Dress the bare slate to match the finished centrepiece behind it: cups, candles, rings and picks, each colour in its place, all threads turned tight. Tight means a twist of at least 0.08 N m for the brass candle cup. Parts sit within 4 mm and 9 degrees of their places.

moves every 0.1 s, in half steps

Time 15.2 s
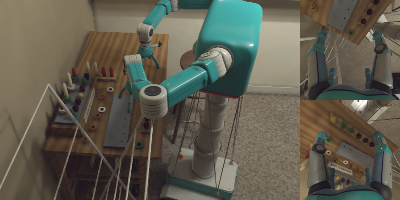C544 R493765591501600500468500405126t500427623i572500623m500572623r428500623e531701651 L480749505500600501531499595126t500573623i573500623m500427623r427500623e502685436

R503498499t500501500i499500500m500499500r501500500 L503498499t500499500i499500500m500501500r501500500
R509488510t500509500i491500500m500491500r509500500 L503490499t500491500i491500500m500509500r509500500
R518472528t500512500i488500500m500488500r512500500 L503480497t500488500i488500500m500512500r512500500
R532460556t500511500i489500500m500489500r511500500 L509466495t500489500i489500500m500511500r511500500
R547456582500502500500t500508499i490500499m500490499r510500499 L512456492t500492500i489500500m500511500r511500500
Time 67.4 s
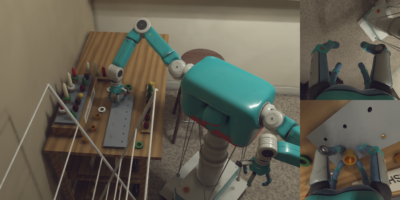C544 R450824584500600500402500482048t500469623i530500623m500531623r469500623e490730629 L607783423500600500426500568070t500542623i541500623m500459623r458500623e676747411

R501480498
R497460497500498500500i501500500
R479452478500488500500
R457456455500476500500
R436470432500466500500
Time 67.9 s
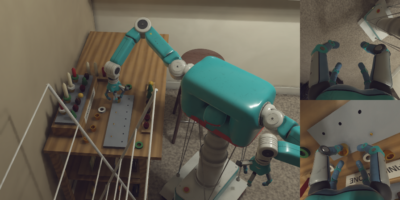C544 R446816578500600500404500473049t500469623i531500623m500531623r468500623e488731628 L607783423500600500426500568070t500542623i541500623m500459623r458500623e676747411

R423482418500458500500
R420494414500456500500
R421502417499458502500
R438510433499466502500
R459514454501476503500
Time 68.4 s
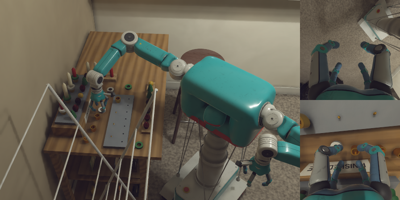C544 R426815557501600499420500440049t500469623i531500623m500531623r468500623e470743611 L607783423500600500426500568070t500542623i541500623m500459623r459500623e676747411

R479510478501488503500
R492502492
R500498500
hold
hold
R504510502
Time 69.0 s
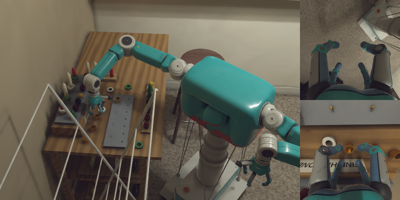C544 R423817553500600500423500436049t500469623i531500623m500531623r468500623e467745608 L607783423500600500426500568070t500542623i541500623m500459623r458500623e676747411

R504526502
R504538502
R501542503e493508490
R501536503
R502526501
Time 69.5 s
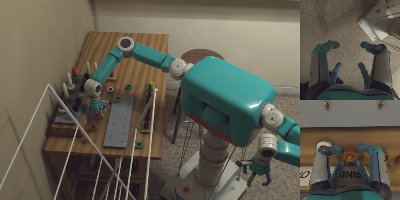C544 R423827554500600500423500436049t500469623i531500623m500531623r468500623e466747606 L607783423500600500426500568070t500542623i541500623m500459623r458500623e676747411

R502516501
hold
hold
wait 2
Rt500507500i494500500m500493500r507500500
Rt500512500i489500500m500488500r512500500
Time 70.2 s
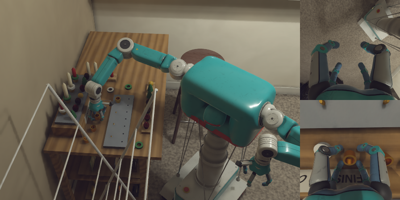C544 R424829554500600500423500436047t500470623i531500623m500530623r469500623e466748606 L607783423500600500427500568070t500542623i541500623m500459623r458500623e676747411

Ri489500500
Rt500505498i494500498m500493498r507500498
Rt500508496i488500495m500486494r514500494
Rt500510494i485500492m500482491r518500491
R504490500500492500500t500508497i490500496m500488495r512500495
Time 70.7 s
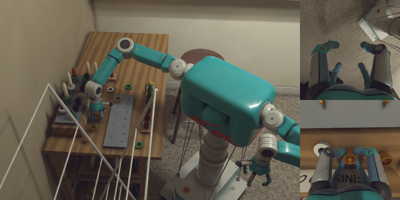C544 R424829554500600500423500436026t500481622i519500621m500520622r479500622e466748606 L607783423500600500426500568070t500542623i541500623m500459623r459500623e676747411

R509472495500476500500t500509496i488500495m500486493r514500494
R515458491500454500500m500485493
R524458486500430500500
R529468484500416500500t500511495i485500493m500483492r517500492
R530474482500410500500t500513493i483500491m500481490r519500490
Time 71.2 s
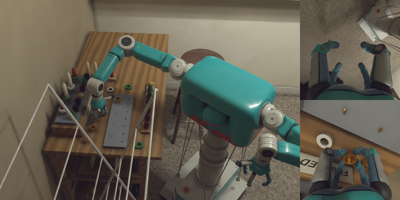C544 R428821551500600500464500407026t500481622i519500621m500520622r480500622e467745608 L607783423500600500426500568070t500542623i541500623m500459623r458500623e676747411

R530478482500410500500t500514492i481500489m500478488r521500488
R530480482500410500500
R529484484500408500500i481500490
R530484482500408500500r521500489
R530486482499410502500
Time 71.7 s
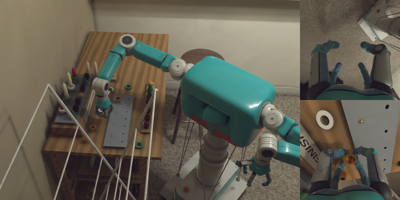C544 R436817546501600500547500412025t500481621i519500621m500520622r480500622e468744608 L607783423500600500427500568070t500542623i541500623m500459623r459500623e676747411

R530486482499410502500e500492496
R530488482500408500500e499490493
R528488482500408500500
R530492482500410500500
R529496484500416500500
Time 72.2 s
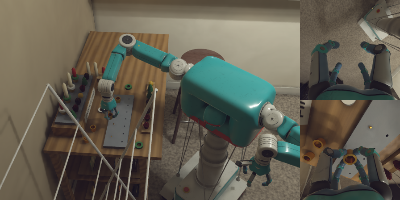C544 R444814541500600500597500477025t500481621i519500621m500520622r480500622e467743607 L607783423500600500427500568070t500542623i541500623m500459623r459500623e676747411

R524500486500432500500
R511500494500464500500
hold
hold
hold
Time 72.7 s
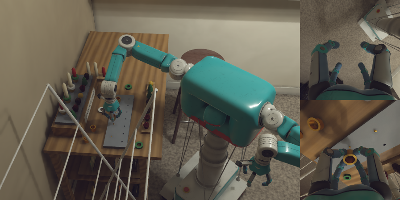C544 R447815539501600500600499509025t500481621i519500621m500520622r480500622e467744606 L607783423500600500426500568070t500542623i541500623m500459623r458500623e676747411

R500514500500500500500
R502532501
R502538501
R502530501
R502516501
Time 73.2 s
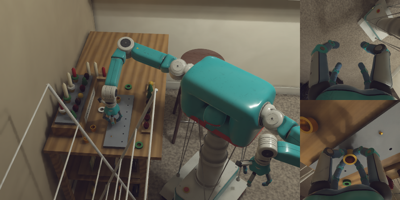C544 R447823539501600501600499509025t500481621i519500621m500520622r480500622e466746605 L607783423500600500426500568070t500542623i541500623m500459623r458500623e676747411

hold
hold
hold
R499498502500510500500
R499500502500530500500
R501500503500552500500
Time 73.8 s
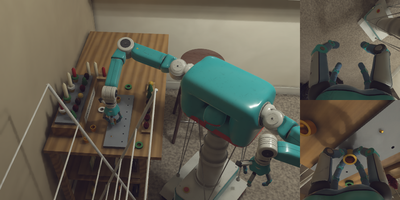C544 R447824539501600500600499499025t500481621i518500621m500520622r480500622e466747605 L607783423500600500426500568070t500542623i541500623m500459623r458500623e676747411

R501500503500574500500
R501502503500588500500
R501502503502592501500
R501502503502594501500
R501502503500594500500
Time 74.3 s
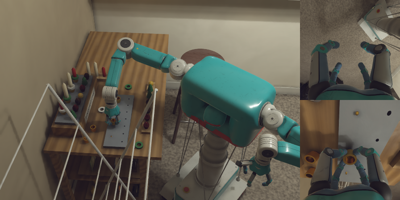C544 R447824539500600501570500428025t500481621i519500621m500520622r480500622e466747605 L607783423500600500426500568070t500542623i541500623m500459623r459500623e676747411

R501502503500592500500t500513493i481499490m501478488r521499489
R501500503501592498500i481499490m501478488r521499489
R501500503501592498500i481499490m501478488r521499489
R501502503500594500500i481499490m501478488r521499489
R501502503500594500500i481499490m501478488r521499489
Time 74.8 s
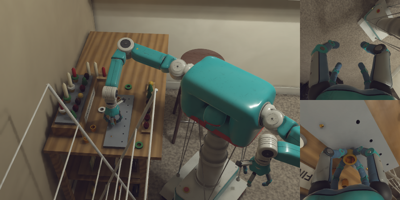C544 R447824539500600500490500400025t500481621i519500621m500520622r480500622e466748605 L607783423500600500426500568070t500542623i541500623m500459623r458500623e676747411

R501500503500592500500i481499490m501478488r521499489
R499500502501592498500i481499490m501478488r521499489
R499502502501592498500i481499490m501478488r521499489
R499500502500594500500i481499490m501479488r520499489
R501500503502594501500i481499489m501479488r520498489
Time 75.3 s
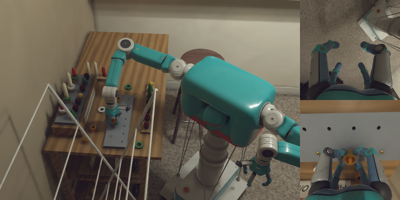C544 R447824539501600500418500443025t500481621i519500621m500520622r480500622e466748605 L607783423500600500427500568070t500542623i541500623m500459623r458500623e676747411

R499500502501592498500i481498490m501479489r520498489
R499500502501592498500i481498490m501479489r520498490
R499502502500592500500i481498490m501479489r520498489
R499502502500592500500i481498490m501479489r520498489
R499500502500594500500i481498490m501479489r520498489
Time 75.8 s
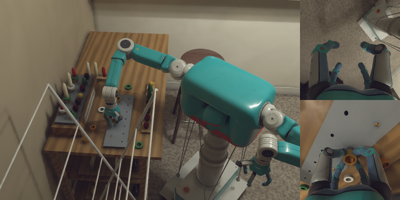C544 R447824539500600500403500526025t500481621i519500621m500520622r480500622e465749605 L607783423500600500426500568070t500542623i541500623m500459623r458500623e676747411

R499500502500594500500i481498490m501479489r520498489
R499500502500592500500i481498490m501479489r520498489
R499502502501592498500i481498490m501479489r520498489
R499502502501592498500i481498490m501479489r520498489
R501500503500592500500i481498490m501479489r521498489
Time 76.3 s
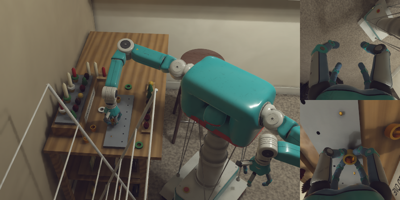C544 R447824539501600500458500591025t500481621i518500621m500520622r480500622e465749605 L607783423500600500426500568070t500542623i541500623m500459623r459500623e676747411

R501500503500584500500i481498490m501479489r521498489
R499500502500552500500i481498490m501479489r521498489
Ri481498490m501479489r521498489
Ri481498490m501479489r521498489
Ri481498490m501479489r521498489
R500498500500500500500i481498490m501479489r521498489
Ri481498490m501479489r521498489
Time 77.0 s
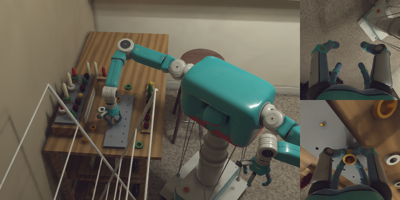C544 R447824539500600500497500600025t500481621i518500621m500520622r480500622e465749605 L607783423500600500426500568070t500542623i541500623m500459623r458500623e676747411

Ri481498490m501479489r521497489
Ri481497490m501479489r521497489
Ri481497490m501479489r521497489
Ri481497490m501479489r521497489
Ri481497490m501479489r521497489
Ri481497490m501479489r521497489
Rt500512494i483498491m501481491r519498491
Rt500506498i492499497m500491497r509499497
R501500503500498500500t500499500i500500501m500501500r499500500
R501502503500494500500t500498500i502500500m500501500r499500500
R501502503501488498500t500497500i503500500m500503500r498500500
R501500503501458498500t500497500i504500500m500503500r497500500
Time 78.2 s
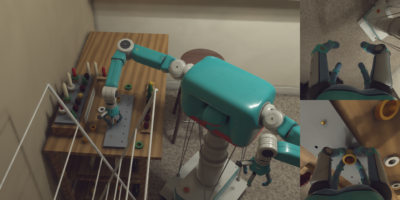C544 R447824539501600501488500599031t500478622i521500621m500522622r477500622e465749605 L607783423500600500426500568070t500542623i541500623m500459623r458500623e676747411

R504498502500418500500t500493500i507500500m500507500r493500500
R504496502499396502500t500492500i507500501r493500500
R502496501499390502500t500494501i506500502m500506501
R500498500500390500500r497500501
R500498500500390500500i503500501
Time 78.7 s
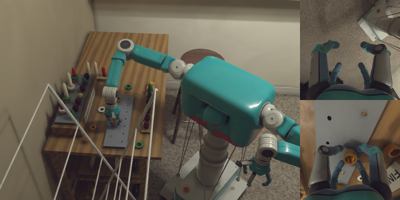C544 R447824539500600500411500546047t500470623i529500623m500530623r470500623e465750606 L607783423500600500426500568070t500542623i541500623m500459623r458500623e676747411

R499498502500388500500
R501496503500388500500e501492498
R502498501500390500500
R501496498499390502500
R500498500499390502500
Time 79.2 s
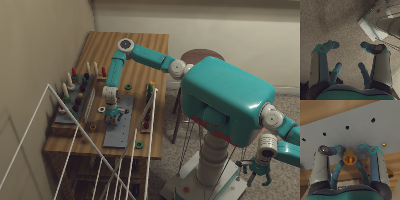C544 R447824539500600500415500447047t500470623i531500623m500530623r469500623e466749606 L607783423500600500426500568070t500542623i541500623m500459623r458500623e676748411

R501498503502390501500
R501498503502388501500
R500498500500388500500
R500498500500390500500
R502498501500390500500
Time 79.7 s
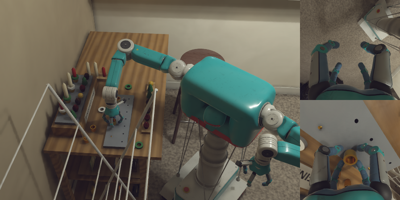C544 R447824539500600500503500400047t500470623i531500623m500530623r469500623e466750606 L607783423500600500426500568070t500542623i541500623m500459623r459500623e676748411

R502496501500390500500
R500496500499390502500e501494503
R500498500499390502500
R500498500500390500500
R502498501502388501500
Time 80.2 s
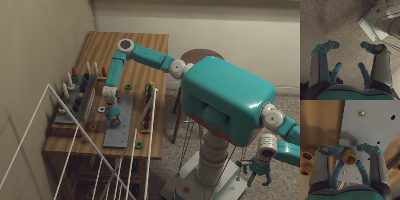C544 R447824539500600500587500452047t500470623i531500623m500530623r469500623e466750606 L607783423500600500426500568070t500542623i541500623m500459623r458500623e676747411

R501496503499388502500
R501498503500390500500
R500498500500390500500
R500498500499388502500e500494496
R502498501499390502500
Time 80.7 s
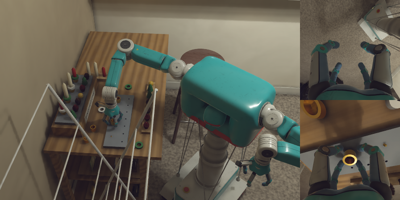C544 R447824539500600500586500551047t500470623i531500623m500530623r469500623e466750606 L607783423500600500427500568070t500542623i541500623m500459623r458500623e676747411

R502496501500390500500
R502496501500390500500
R499498502500422500500
R500498500500468500500
hold
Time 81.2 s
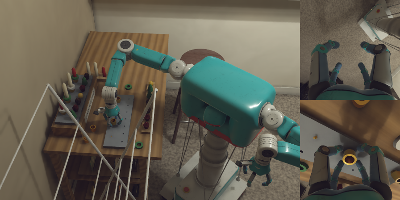C544 R447824539501600500537500593047t500470623i531500623m500530623r469500623e466750606 L607783423500600500426500568070t500542623i541500623m500459623r458500623e676748411

R502498501
R502498501499500502500t500501500i498500500m500498500r502500500
Rt500509500i490500500m500490500r511500500
R499496502500502500500t500502500i496500499m500496499r505500499
R499496502500508500500i499500500m500499500r502500500
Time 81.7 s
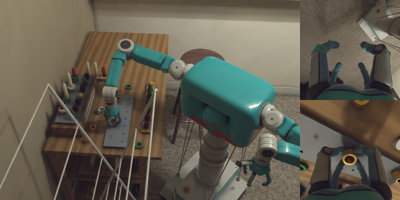C544 R447824539500600500538500593037t500474623i525500623m500525623r476500623e466750606 L607783423500600500426500568070t500542623i541500623m500459623r458500623e676748411

R502496501500516500500t500504500i495500500m500495500r505500500
R502498501500544500500t500504500i496500500m500496500
R500498500500582500500t500504500i495500500m500495500
R500498500500604500500t500504500i496500500m500497500
R500498500501610498500t500506498i491500496m500491496r511500495
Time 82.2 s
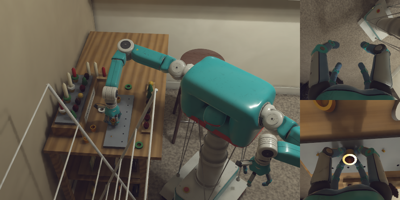C544 R447824539500600500586500551030t500478623i521500623m500521623r478500624e466750606 L607783423500600500426500568070t500542623i541500623m500459623r458500623e676748411

R502498501501610498500t500512495i482500491m500481491r520500490
R501498503500610500500t500514493i478500488m500478488r524500487
R499496502500610500500t500513494i481500490m500480490r522500489e501490498
R499496502500610500500t500512494m500482490r521500489
R499496502500610500500t500511494i482500491
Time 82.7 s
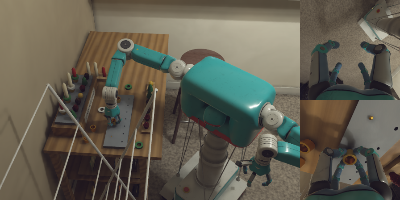C544 R447824539500600500588500453026t500480622i519500622m500519622r480500623e466750606 L607783423500600500427500568070t500542623i541500623m500459623r458500623e676748411

R499496502500612500500r520500489
R499496502501612498500
R499496502501610498500t500512494i481500490m500480489r522500488
R499496502500610500500t500513494i479500489m500479489r523500488
R501496503502610501500m500478488r523500487
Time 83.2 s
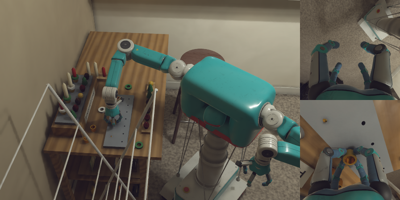C544 R447824539500600500504500400026t500480622i519500622m500519622r480500623e466750606 L607783423500600500426500568070t500542623i541500623m500459623r458500623e676748411

R501494503500610500500
R501496503500610500500
R501496503501610498500m500479489r523500488
R501494503501610498500e500494500
R501494503500612500500
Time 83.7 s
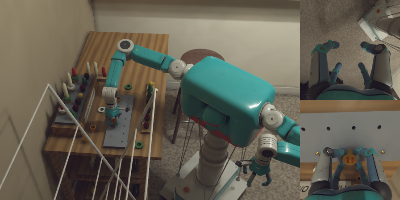C544 R447824539501600500416501445026t500480622i520500622m500519622r480500623e465750606 L606783423500600500426500568070t500542623i541500623m500459623r458500623e676747411

R501496503500612500500
R501496503500610500500i480500489m500480489r522500488
R501494503500610500500
R501494503500610500500
R501494503500610500500
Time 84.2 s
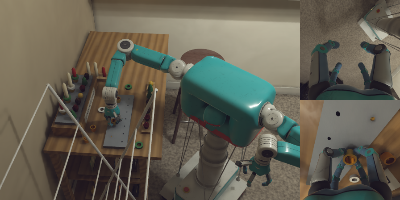C544 R447824539500600500410500544026t500480622i520500622m500519622r480500623e465750606 L607783423500600500427500568070t500542623i541500623m500459623r458500623e676747411

R501494503500610500500e501490498
R501494503500610500500
R501494503500610500500
R501494503500608500500t500513494m500481490r521500489
R502494501500578500500
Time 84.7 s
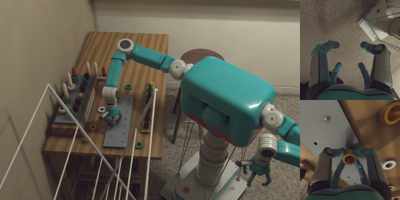C544 R447824539500600500488500599026t500480622i519500622m500519622r480500623e465749606 L607783423500600500426500568070t500542623i541500623m500459623r458500623e676747411

R502494501500534500500
Rt500512494i481500490m500482491r520500490
Rt500508496i487500494m500487494r515500493
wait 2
Rt500509496i486500493
R502492501
hold
Ri485500492m500486493r516500492
Rt500511495i482500491m500483492r519500491
Rt500513494i480500490m500481490r521500489
Rt500509496i487500494m500487494r514500494
Rt500502499i497500499m500497499r503500499
R502492501500496500500t500499500i501500500m500501500r499500500
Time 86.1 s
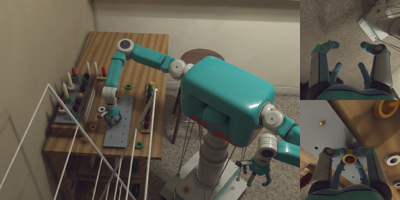C544 R447824539500600501496500600027t500479622i520500622m500520622r480500623e465749606 L606783423500600500426500568070t500542623i541500623m500459623r458500623e676747411

R502492501500492500500t500497500i502500500m500502500r498500500
R501492503500476500500t500496500i503500500m500503500r497500500
R501496503500434500500t500494500i506500500m500506500r493500500
R502498501500398500500i506500500m500507500
R502498501500384500500i505500500
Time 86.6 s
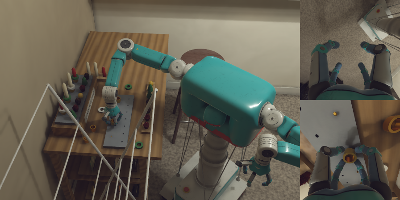C544 R447823539500600501452500587039t500473622i526500623m500526623r474500623e466749606 L607783423500600500426500568070t500542623i541500623m500459623r458500623e676747411

R502498501500382500500
R500498500498380499500t500499501
R500498500498380499500r499500500e500498500
R502498501499380502500
R502498501499380502500i501500500
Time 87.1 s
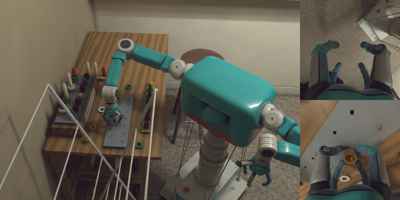C544 R447823539500600500400500494044t500471623i529500623m500529623r471500624e466749606 L607783423500600500426500568070t500542623i541500623m500459623r458500623e676747411

R501498503500382500500
R499496502500382500500
R500496500500380500500
R500498500499382502500e500494496
R500498500499382502500
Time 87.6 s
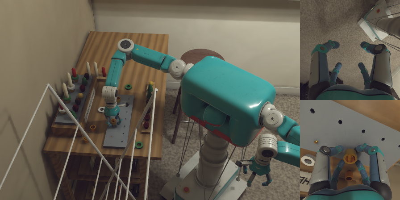C544 R447824539500600500461500408044t500471623i529500623m500529623r471500624e466749606 L607783423500600500427500568070t500542623i541500623m500459623r458500623e676748411

R502496501500380500500
R501498503500380500500
R502498501499380502500
R500498500499382502500
R500498500502382501500
